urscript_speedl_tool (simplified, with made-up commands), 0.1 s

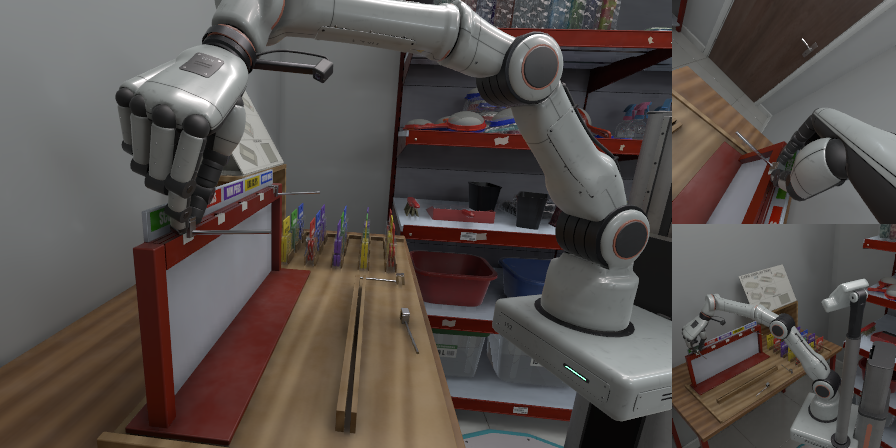R -172 99 423, -24 97 8, -13 4 -99, 0, tips 23 50 176, 23 80 178, 9 64 89, -14 61 79, -31 59 72. Base. Camera 356, 1 24 97, 100 -4 0

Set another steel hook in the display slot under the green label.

speedl(in_tool([0.000, 0.000, 0.000, 0.00, 0.00, 0.00]), a=5)
rq_move(255)
set_thumb([-0.005, -0.036, 0.010])
set_index([-0.005, 0.035, 0.010])
set_middle([0.000, 0.000, 0.000])
set_ring([0.000, 0.000, 0.000])
set_little([0.000, 0.000, 0.000])
set_base([0.000, 0.000, 0.00])
